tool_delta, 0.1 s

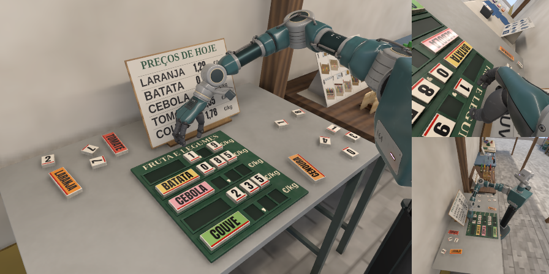R -34 584 819, 1 100 -1, -76 -1 -65, 54, tips 15 13 124, 24 81 125, 6 81 125, -10 41 65, -21 40 57. Base. Camera 1536, 2 58 82, 100 -3 0

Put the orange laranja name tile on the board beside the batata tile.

R495497500500499500501t500500500i500500500m500500500r500500501l500500501 B500500500
